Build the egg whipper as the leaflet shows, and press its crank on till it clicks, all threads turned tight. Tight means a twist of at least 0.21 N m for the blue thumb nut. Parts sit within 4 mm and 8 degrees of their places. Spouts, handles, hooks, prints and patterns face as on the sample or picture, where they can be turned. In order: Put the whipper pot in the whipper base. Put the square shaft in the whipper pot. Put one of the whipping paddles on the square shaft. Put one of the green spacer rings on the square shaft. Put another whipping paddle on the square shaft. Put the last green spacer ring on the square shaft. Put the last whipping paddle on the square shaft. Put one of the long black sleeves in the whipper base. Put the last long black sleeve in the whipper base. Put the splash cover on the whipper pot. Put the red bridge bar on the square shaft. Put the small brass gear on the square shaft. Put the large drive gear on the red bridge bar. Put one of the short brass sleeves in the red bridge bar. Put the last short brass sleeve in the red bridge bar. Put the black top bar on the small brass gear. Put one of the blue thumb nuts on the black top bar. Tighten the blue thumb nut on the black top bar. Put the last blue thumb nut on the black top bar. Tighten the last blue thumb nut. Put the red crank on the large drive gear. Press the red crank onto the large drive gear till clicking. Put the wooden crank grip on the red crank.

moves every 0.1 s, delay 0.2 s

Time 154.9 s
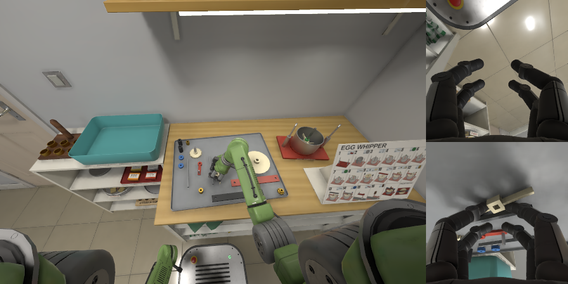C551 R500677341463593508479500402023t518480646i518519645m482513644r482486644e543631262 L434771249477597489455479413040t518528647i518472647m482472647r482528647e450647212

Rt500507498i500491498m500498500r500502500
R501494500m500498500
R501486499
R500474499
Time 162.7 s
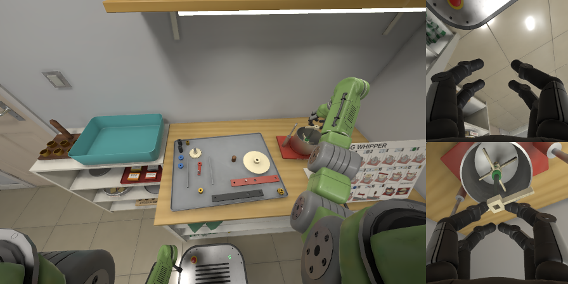C551 R633634389518593531412500548022t518481646i518519646m482509643r482490643e583594305 L433771249477597489455479413040t518528647i518472647m482472647r482528647e449647212

hold
hold
hold
hold
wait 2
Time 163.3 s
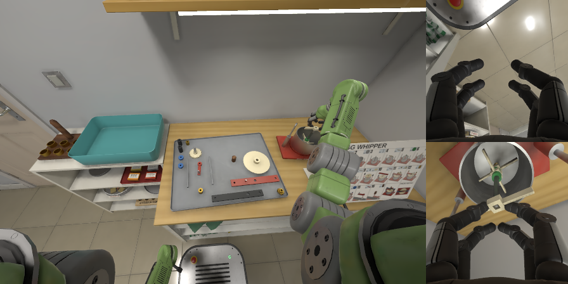C551 R633636389518593531412500548022t518481646i518519646m482509643r482490643e583594305 L433771249477597489455479413040t518528647i518472647m482472647r482528647e449647212

hold
R499507499
R499517498
R499527498
R499530499
R499533499
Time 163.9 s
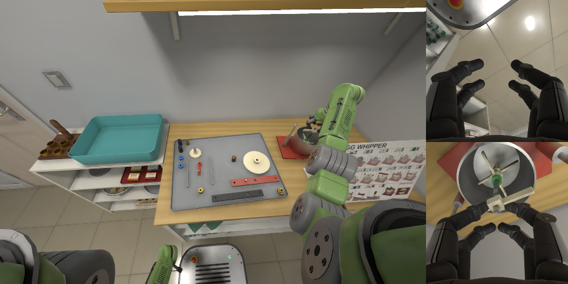C551 R633642389518593531412500548022t518481646i518519646m482509643r482490643e583597304 L433771249477597489455479413040t518528647i518472647m482472647r482528647e449647212

R498529499
R499506499
R499481499500501500500
R499466499
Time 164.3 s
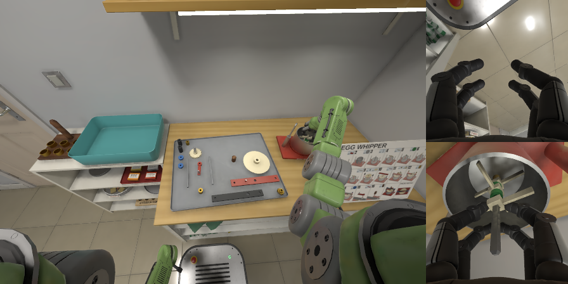C551 R633653389518593531412500548022t518481646i518519646m482509643r482490643e582602303 L433771249477597489455479413040t518528647i518472647m482472647r482528647e449647211

R498466498
R499472499
R499484499
R500505499
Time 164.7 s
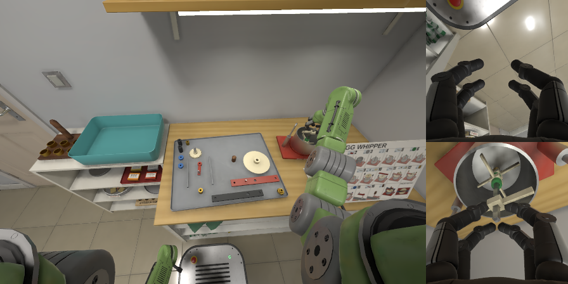C551 R633640389518593531413500549022t518481646i518519646m482509643r482490643e583596304 L433771249477597489455479413040t518528647i518472647m482472647r482528647e449647212

R499523499
R499532499
R499531499500500500500
R499525498
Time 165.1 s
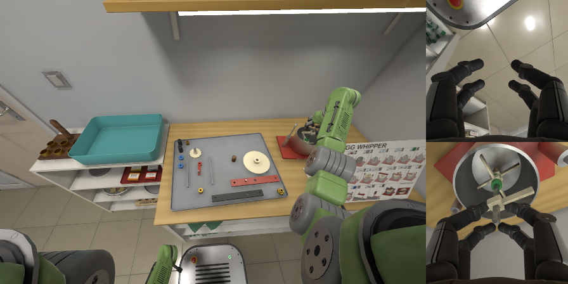C551 R633647389518594531413500549022t518481646i518519646m482509643r482490643e583599304 L433771249477597489455479413040t518528647i518472647m482472647r482528647e449647212

R499516498t500506499i500492498r500501500
R499506499t500502500i500497500r500501500
Rt500499500i500501500m500501500r500499500
R499499499t500498499m500502500r500498500
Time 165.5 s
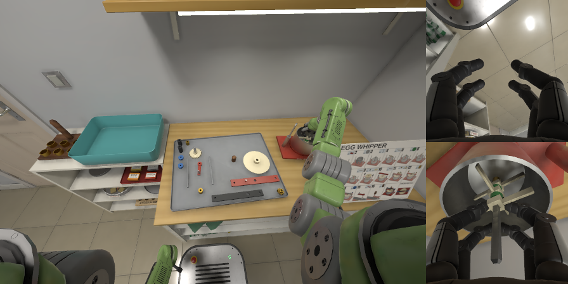C551 R633655389517594530413500549023t518481647i518520646m482509643r482491643e583602304 L433771249477597489455479413040t518528647i518472647m482472647r482528647e449647212

Rt500498499i500502499m500503500r500497500
Rt500498499i500502499m500503500r500496500
Rt500495500i500506500m500508501r500492501
Ri500505500m500511502r500489502
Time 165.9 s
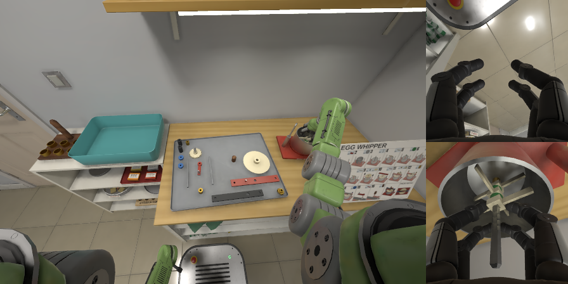C551 R633655389518594530413500549027t518478646i518521646m482511643r482488643e583602304 L433771249477597489455479413040t518528647i518472647m482472647r482528647e449647212

Rt500498501i500503501m500511503r500490503
Rm500508502r500493502
Rm500505501r500496501
hold
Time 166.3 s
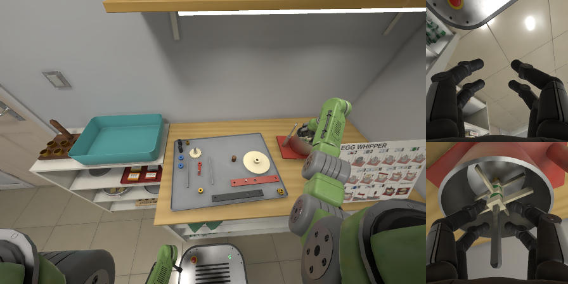C551 R633655389518594530413500549035t518475646i518526646m482522646r482477646e583602304 L433771249477597489455479413040t518528647i518472647m482472647r482528647e449647212

Rm500502500r500498500
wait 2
R499487499t500499500m500501500
R499474499500499500500r500499500
R499458499500498500500
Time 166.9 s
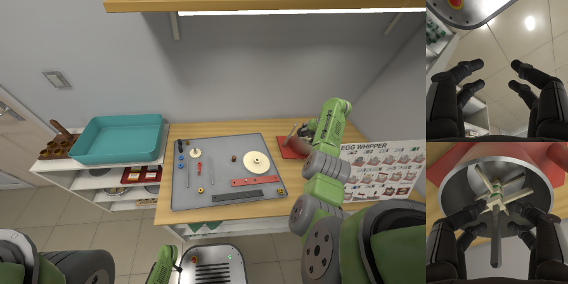C551 R633654389517594530413500549035t518475647i518526647m482525646r482475646e583602304 L433771249477597489455479413040t518528647i518472647m482472647r482528647e449647212

R498450499500497501500
R490446502500496501500
R480451507500495501500
R466464514499495500500
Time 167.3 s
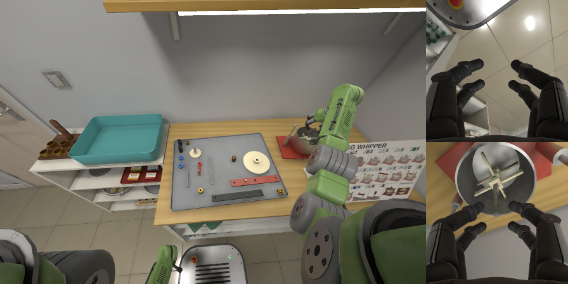C551 R632635389516594531411500545036t518474647i518526647m482526646r482474646e583593305 L433771249477597489455479413040t518528647i518472647m482472647r482528647e449647212

R455478518499494501500
R448491520500494501500
R447498520500493501500e478501510
R447504520500492501500e478504510
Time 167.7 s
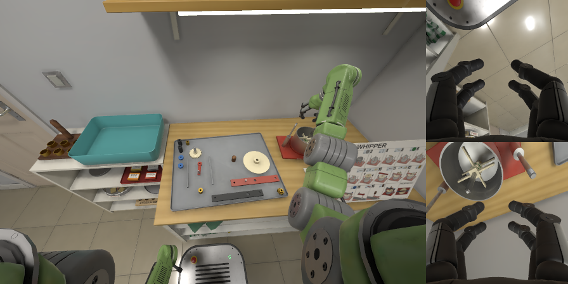C551 R615625396512594532408499538036t518474647i518526647m482526646r482474646e577587309 L433771249477597489455479413040t518528647i518472647m482472647r482528647e449647212

R448506519500491501500e479504509
R448508517501490501500e479504507
R447508516501490502500e479504506
R446508515501489502500e480504506
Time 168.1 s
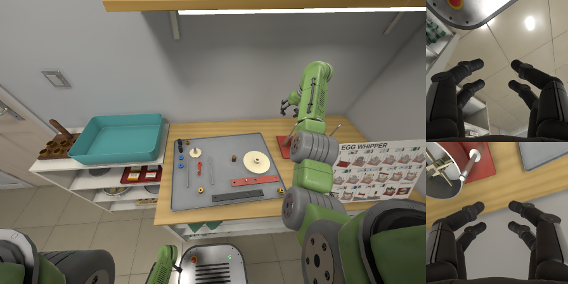C551 R594627405507594533404498526036t518474647i518526647m482526646r482474646e568589312 L433770249477597489455479413040t518528647i518472647m482472647r482528647e449647211

R446509514501488501500e480505507
R446509512502487501500e480506505 Le500498503
R446509510502486501500e480506503
R446509508502486502500e480506502
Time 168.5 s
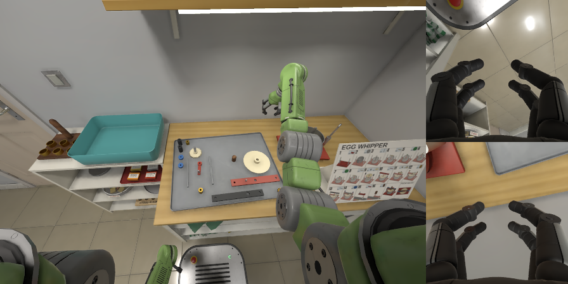C551 R571631411500594535401497510036t518474647i518526647m482526646r482474646e559591315 L433770249477597489455479413040t518528647i518472647m482472647r482528647e450647211

R446510506502486502500e480508501
R445508504503486501500
R445509501503485501500
R444509499504486501500
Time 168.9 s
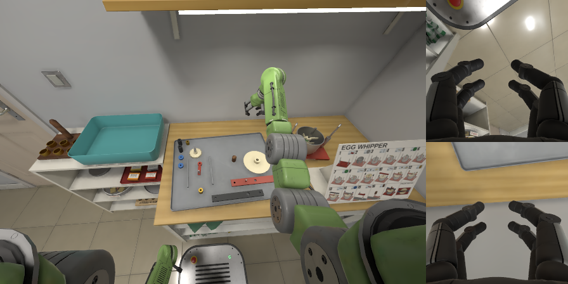C551 R548635414491592537401495489036t518474647i518526647m482526646r482474646e550593315 L433770249477597489455479413040t518528647i518472647m482472647r482528647e450647211

R445509497504487501500
R445510495504487501500
R446510493504487501500
R446510490504488501500
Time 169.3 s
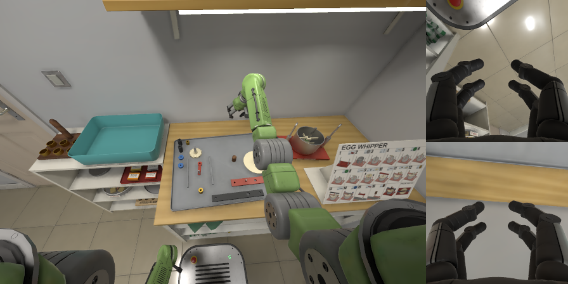C551 R525639414483590539405495470036t518474647i518526647m482526646r482474646e542598313 L434770249477597489455479413040t518528647i518472647m482472647r482528647e450647211

R446508488504490501500
R447509487503491501500
R447509485503491501500
R447509484503492501500
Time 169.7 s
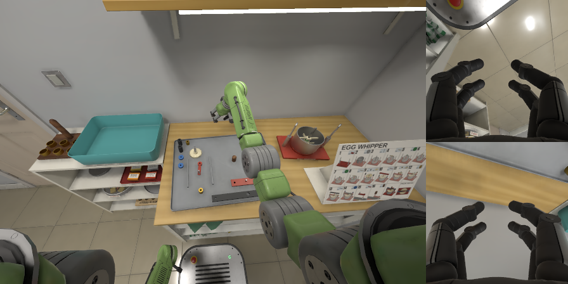C551 R502644409476588541411497455036t518474647i518526647m482526646r482474646e533603310 L434770249477597489455479413040t518528647i518472647m482472647r482528647e450647211

R447509482503493501500
R448509481503494500500
R449509480503495500500
R449509479502496501500
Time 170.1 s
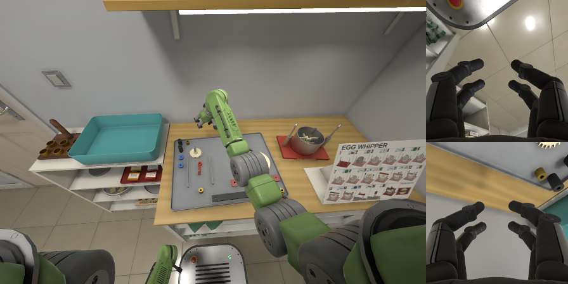C551 R480647403472586542416498446036t518474647i518526647m482526646r482474646e525606305 L434770249477597489455479413040t518528647i518472647m482472647r482528647e450647211

R450509479502496501500
R453508480502496500500
R458507482501497500500
R468505486501498501500
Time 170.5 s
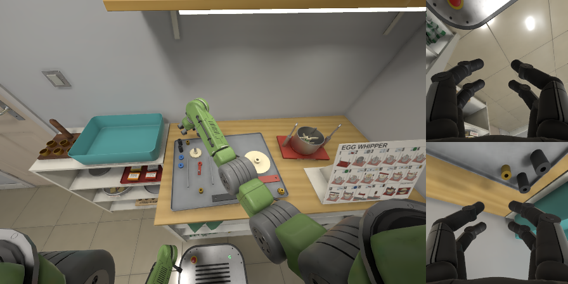C551 R459652395469585542419500441036t518474647i518526647m482526646r482474646e516608301 L434770249477597489455479413040t518528647i518472647m482472647r482528647e450647211

R479503490
R490501495
hold
R502499499
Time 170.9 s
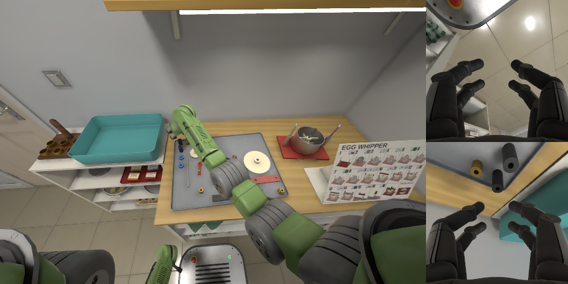C551 R449653390468585543420500440036t518474647i518526647m482526646r482474646e511608300 L434770249477597489455479413040t518528647i518472647m482472647r482528647e450647211

hold
R501500500
R498506505
R495512509
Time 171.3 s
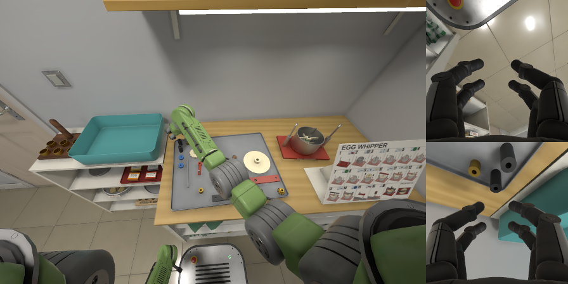C551 R449653390468585543420500440036t518474647i518526647m482526646r482474646e511608300 L434770249477597489455479413040t518528647i518472647m482472647r482528647e450647211

R496513507
R499513502500499500500
R501520499
R501528499
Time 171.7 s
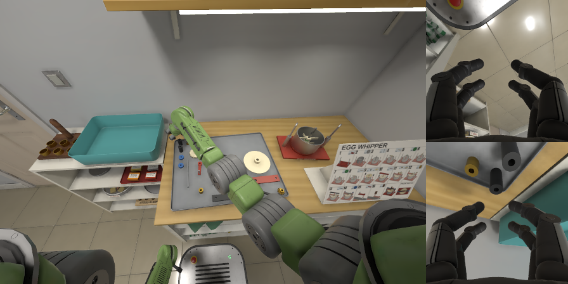C551 R447659393468585542420500440036t518474647i518526647m482526646r482474646e510606302 L434770249477597489455479413040t518528647i518472647m482472647r482528647e450647211

R500525500
R500516500
R501508499
hold
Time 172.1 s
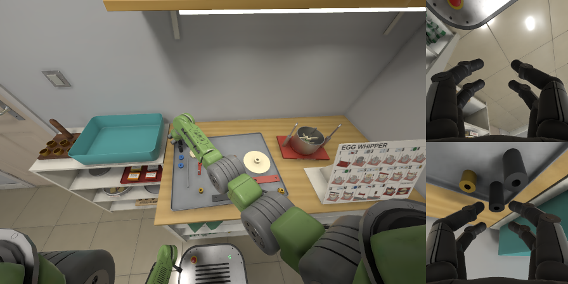C551 R447669394468585542421500439036t518474647i518526647m482526646r482474646e509608303 L434770249477597489455479413040t518528647i518472647m482472647r482528647e450647211

hold
Rt500503500i500497500m500498500r500502500
Rt500508500i500495500m500492500r500508500
Ri500495500m500490500r500510500
Ri500495500m500496500r500504500
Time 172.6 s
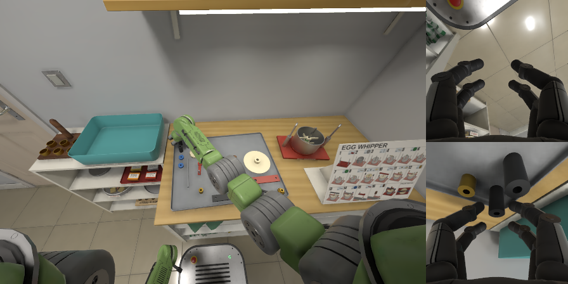C551 R447670394468585542421500439033t518475647i518524647m482525646r482475646e509608303 L434770249477597489455479413040t518528647i518472647m482472647r482528647e450647211

Rt500504500i500495500m500495500r500504500
Rt500501500i500498500m500499500r500500501
Rt500504498i500495498m500494498r500505498
Rt500506498i500492497m500492497r500508497
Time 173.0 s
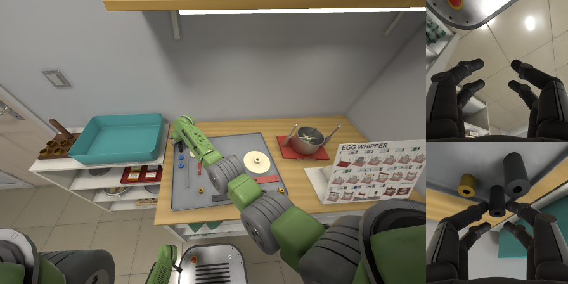C551 R447670393468585542421500439021t518482647i518519647m482518646r482482646e509608303 L434770249477597489455479413040t518528647i518472647m482472647r482528647e450647211

hold
Ri500492498r500505499
R501498499t500506498r500503500
R501493499
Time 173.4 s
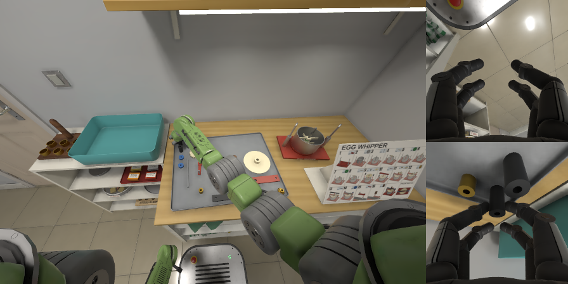C551 R447670393468585542421500439019t518483646i518518646m482510644r482489644e509608303 L434770249477597489455479413040t518528647i518472647m482472647r482528647e450647211

R501485499m500499500
R501473499
R501470499
R501497499
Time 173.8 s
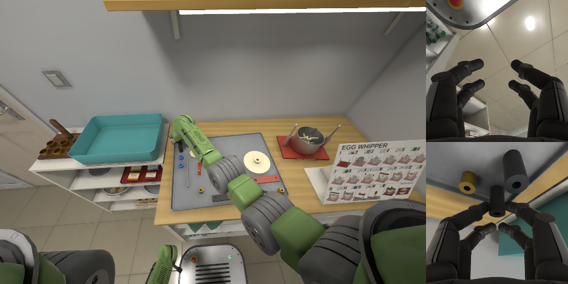C551 R447666393468585542421500439019t518483646i518518646m482509644r482491644e510607302 L434770249477597489455479413040t518528647i518472647m482472647r482528647e450647211

R501525499
R502514499
R501481500
R501469499
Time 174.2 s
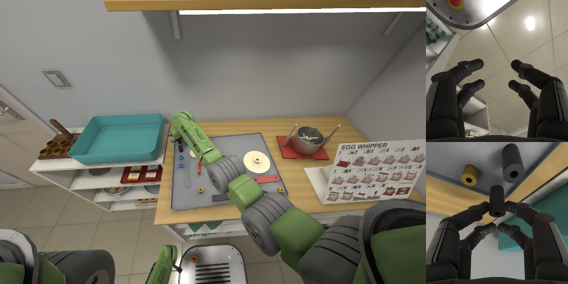C551 R447667393468585542421500439019t518483646i518518646m482509644r482491644e509607303 L434770249477597489455479413040t518528647i518472647m482472647r482528647e450647211

R501478497
R501489498
R501496499
hold
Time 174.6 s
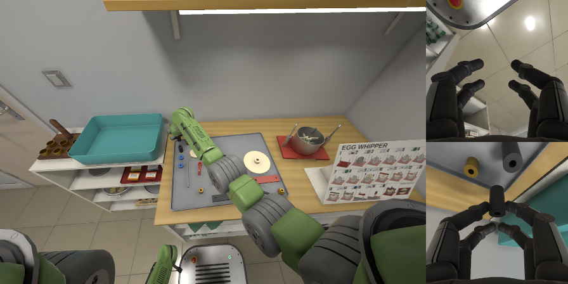C551 R447657393468585542421500439019t518483646i518518646m482509644r482491644e510605302 L434770249477597489455479413040t518528647i518472647m482472647r482528647e450647211

R501499500
hold
hold
R502499499
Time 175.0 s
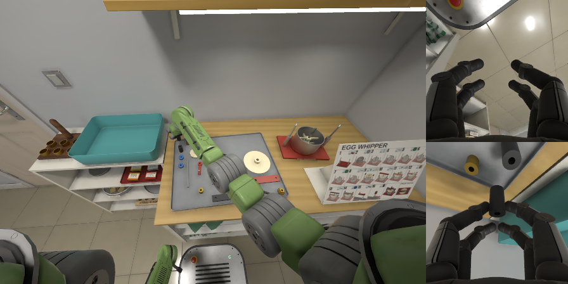C551 R447657393468585542421500439019t518483646i518518646m482509644r482491644e510605302 L434770249477597489455479413040t518528647i518472647m482472647r482528647e450647211

R503499499
hold
hold
hold
R512497496500501500500
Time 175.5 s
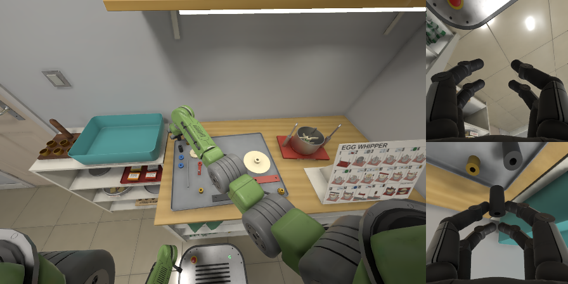C551 R447657394468585542421500439019t518483646i518518646m482509644r482491644e510605302 L434770249477597489455479413040t518528647i518472647m482472647r482528647e450647211

R524494494
R539492491500502500500
R549489489500503500500e526521484
R554489487499503500500e528520483
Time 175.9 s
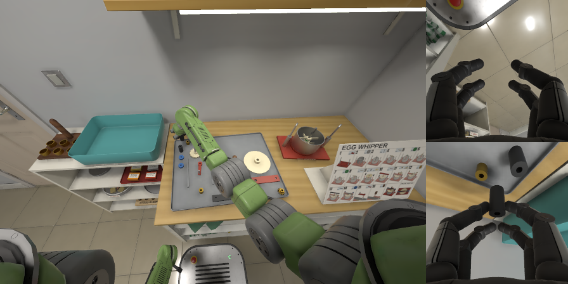C551 R456655392468585543419500441019t518483646i518518646m482509644r482491644e516610299 L434770249477597489455479413040t518528647i518472647m482472647r482528647e450647211

R555488488499503499500e527516485
R555488489498504499500
R555489489498505499500
R555489489498506499500
